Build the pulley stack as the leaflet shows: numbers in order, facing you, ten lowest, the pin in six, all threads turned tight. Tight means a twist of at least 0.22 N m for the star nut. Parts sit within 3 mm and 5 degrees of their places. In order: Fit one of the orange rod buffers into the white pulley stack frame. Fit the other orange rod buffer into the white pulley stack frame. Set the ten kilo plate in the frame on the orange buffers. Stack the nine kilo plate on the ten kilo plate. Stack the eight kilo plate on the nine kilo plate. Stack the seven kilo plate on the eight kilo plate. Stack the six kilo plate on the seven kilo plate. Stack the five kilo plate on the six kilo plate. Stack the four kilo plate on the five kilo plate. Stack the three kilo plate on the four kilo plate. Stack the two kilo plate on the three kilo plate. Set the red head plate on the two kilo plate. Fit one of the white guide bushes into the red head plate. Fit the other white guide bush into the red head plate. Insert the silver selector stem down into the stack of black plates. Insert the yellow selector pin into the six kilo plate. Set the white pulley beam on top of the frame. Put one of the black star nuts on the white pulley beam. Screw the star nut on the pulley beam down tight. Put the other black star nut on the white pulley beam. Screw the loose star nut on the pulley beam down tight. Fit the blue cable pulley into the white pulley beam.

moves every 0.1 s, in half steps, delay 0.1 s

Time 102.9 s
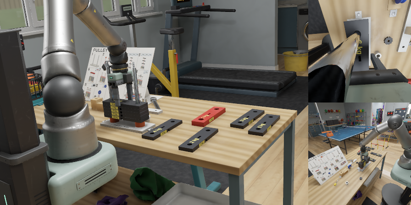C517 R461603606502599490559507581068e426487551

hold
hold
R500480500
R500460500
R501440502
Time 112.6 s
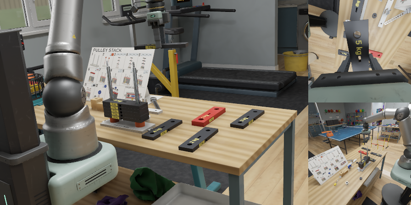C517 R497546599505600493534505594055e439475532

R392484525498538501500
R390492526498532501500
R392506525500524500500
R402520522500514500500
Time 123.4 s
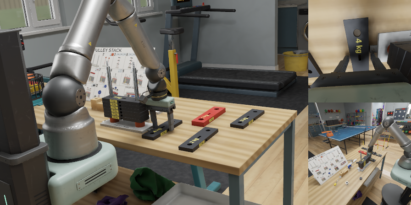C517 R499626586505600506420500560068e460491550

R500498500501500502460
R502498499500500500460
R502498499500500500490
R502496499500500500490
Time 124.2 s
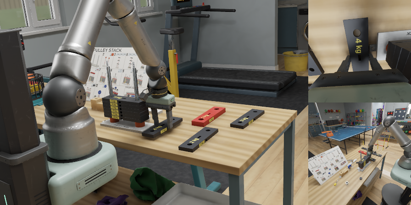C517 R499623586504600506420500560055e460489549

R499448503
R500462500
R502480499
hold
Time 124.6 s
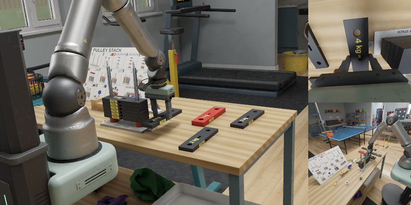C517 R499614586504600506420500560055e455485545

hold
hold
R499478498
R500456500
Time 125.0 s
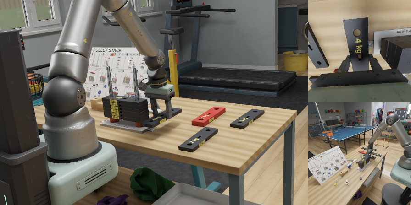C517 R499614586504600506420500560055e455485544

R502430499
R503412496
R504398494
R505390493
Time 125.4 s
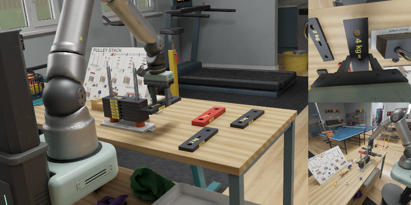C517 R499595585504600506420500560055e449477534

R509388491
R510388488
R511388486500502500500
R509390487500508500500
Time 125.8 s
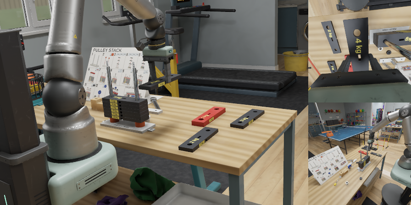C517 R501572583504600505420500560055e445470521

R505402488499526498500
R501418493499544498500
R491436500500552500500
R485450505500552500500
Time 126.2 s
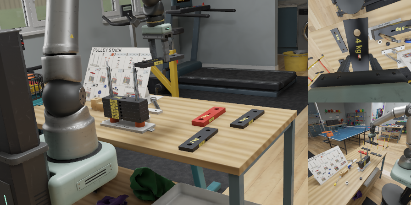C517 R501556581506600504436501577055e443468514

R478462509497552499500
R471468514497552499500
R462472522499552498500
R452478529500552500500
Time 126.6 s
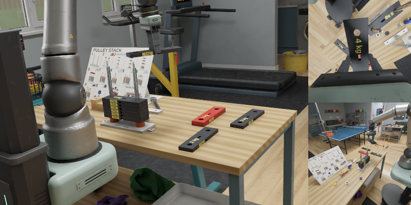C517 R496549584507600500472502596055e441468513

R439484539500552500500
R431490546500554500500
R424496549498554501500
R423500552498552501500e474512538
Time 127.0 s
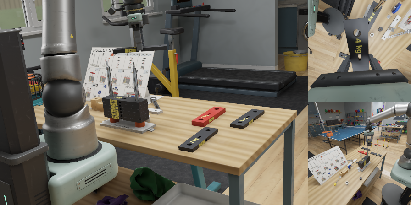C517 R480547594506600496519503598055e437469517

R425506551497552499500
R429512547499548498500
R445522537500540500500
R458526528501530502500
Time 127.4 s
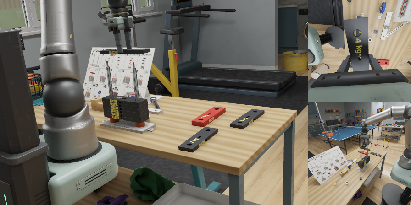C517 R467550603505600493549504587055e433471524

R475522517501518502500
R490516507500508500500
R498506501
hold
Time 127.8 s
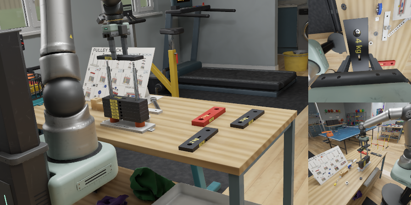C517 R462556606503600492560504580055e430473529

hold
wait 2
R500498500
R500502500
R499504498
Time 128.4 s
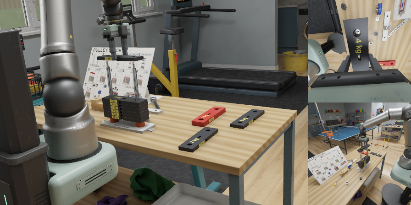C517 R462556606503600492559504580055e430473529

R499504498
R500504500
R500504500
R500504500
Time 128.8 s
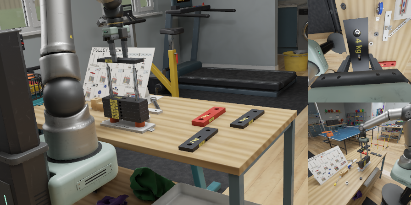C517 R462559606503600492559504580055e430474530

R500504500500498500500
R500504500
R499502498
R499502498
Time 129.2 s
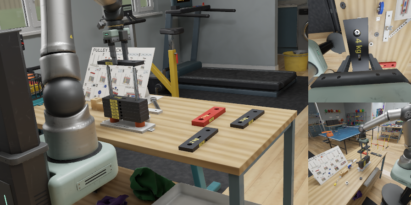C517 R462561606504600492559504581055e430474530

R500504500
R500504500
R499504498
R499504498
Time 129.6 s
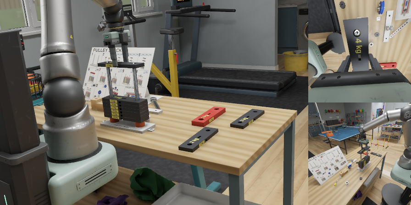C517 R462563606504600492559504581055e430474531

R500504500
hold
hold
hold
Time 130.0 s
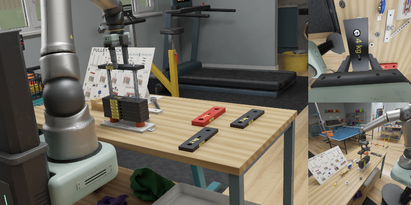C517 R462565606503600492559505581055e430475532

R499508498
R498526496
R498544496500500500500
R499554498
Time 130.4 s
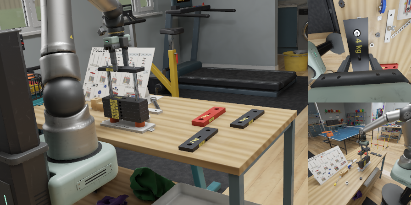C517 R462568606503600492559504581055e430475532

R499560498
R499560498
R499558498
R499556498
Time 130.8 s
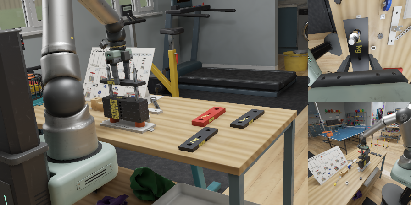C517 R462584606504600492559504581055e429479540

R499546498
R499532498
R499518498
R499510498
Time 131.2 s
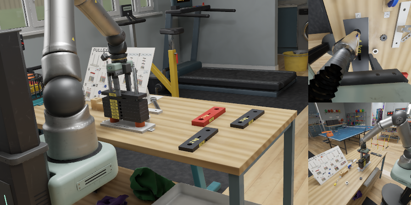C517 R462594606504600493559504581055e429482544

hold
hold
hold
R499500498500500500513
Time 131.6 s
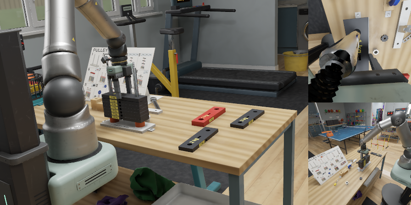C517 R462595606504600492559504581055e429482545

hold
hold
hold
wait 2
R501482502
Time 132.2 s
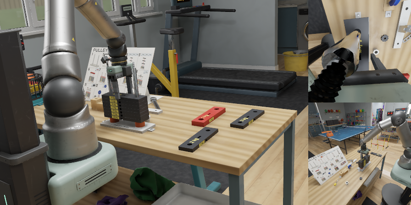C517 R462595606504600492559504581068e429482545

R501460502
R501442502
R502430504
R502424504
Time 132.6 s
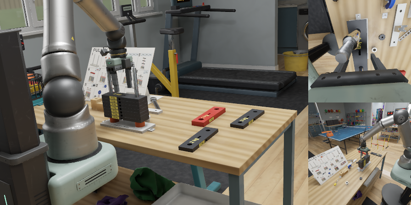C517 R462584606504600493559504581068e430479539

R501424502
R504424503
R504424503
R502424504
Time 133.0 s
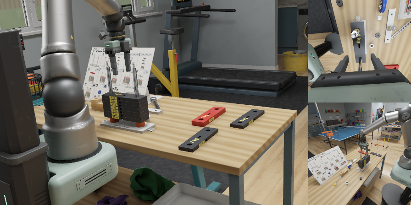C517 R462567607504600493559504581068e430475533

R504424504
R522426500
R546434497
R580456494
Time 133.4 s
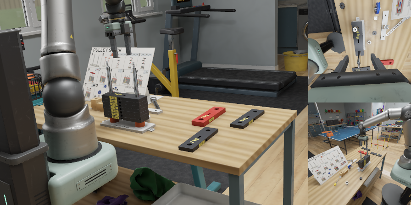C517 R466552607504600493559504581068e431474530

R607482491
R622502488500494500500
R621514486500486500500
R619522487500474500500e542520535
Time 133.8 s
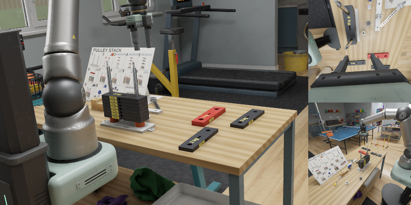C517 R492550605504600493555504583068e441476535

R619528487500464500500e546522533
R617534488502456499500e555526529
R616536486502454499500
R614540487502452499500
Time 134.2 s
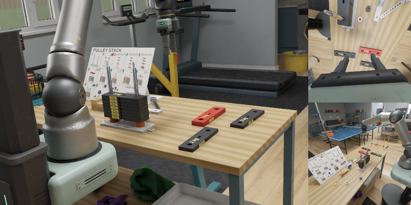C517 R515556602505600494531504595068e449480540

R613544488502452499500
R611550489502454499500
R609554490502454499500
R606558489502454499500
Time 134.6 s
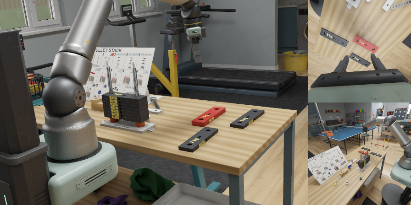C517 R543567600507600498492503600068e469491546

R604562488502454499500
R600566490502452499500
R597572492502450499500
R591580490503448501500
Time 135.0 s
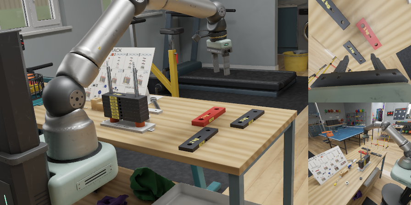C517 R562580598507600501461502592068e483501547

R583586492503448501500
R571592494502452499500
R555594495502456499500
R537586497502470499500
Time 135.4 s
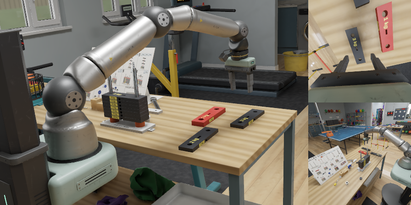C517 R581602596505600505427500568068e503525545

R521572498500484500500
R509548500500492500500
R504530500
R500512500
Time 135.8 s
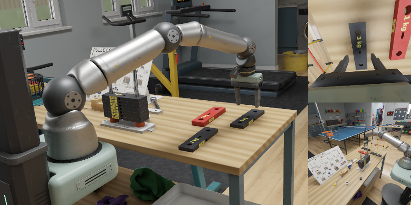C517 R584613595504600505422500562068e507533545

R498504501
hold
hold
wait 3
R500518500
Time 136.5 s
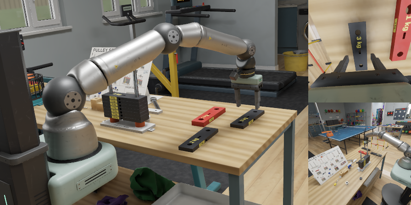C517 R584614595504600505422500562068e507533545

R500536500
R501546502
R500546500
R500540500
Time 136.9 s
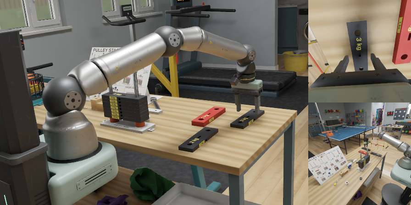C517 R584622595504600505422500562068e508538546

R500526500
R500512500
R500504500
hold
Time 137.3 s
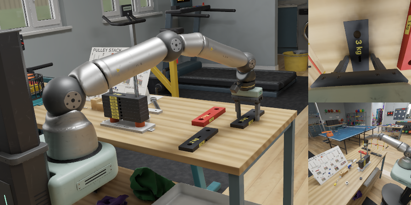C517 R584627595504600505422500562068e508540546

hold
R500498500499500498460
R500498500500500500460
R500500500500500500460
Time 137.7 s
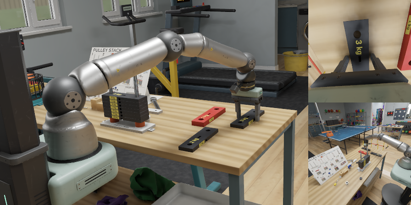C517 R584627595505600505422500562061e508540547

R500500500500500500490
R500498500500500500490
R500484500500500500490
R500466500
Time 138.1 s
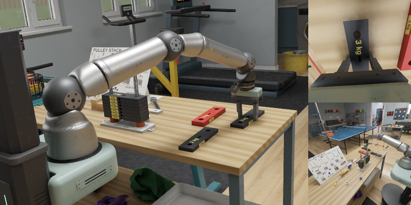C517 R584627595504600505422500562055e508540547

R503452501
R500450500
R500468500
hold
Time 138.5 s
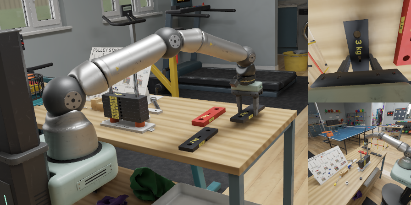C517 R584619595504600505422500562055e507535546

hold
hold
hold
hold
